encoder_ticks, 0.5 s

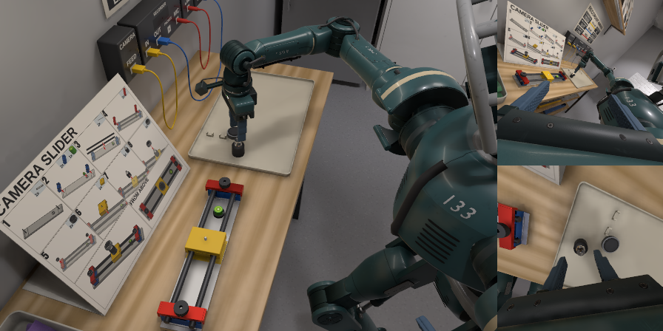R joints 80 83 -74 109 -89 96 15, 386 -420 91, 1 0 -100, 20 -98 0, 50. L joints 9 51 35 126 -44 81 -6, 307 242 307, 19 -97 -13, -88 -22 42, 110. Torso joints 295. Base. Camera 482 395 792, -11 -69 -71, -99 15 0
2958,2990,1207,3291,1031,3140,2218,50,2148,2632,2444,3478,1542,2967,1982,110,295,0,0,2048

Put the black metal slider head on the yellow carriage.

2929,2993,1191,3295,1008,3102,2219,50,2148,2633,2444,3478,1542,2967,1982,110,295,0,0,2048
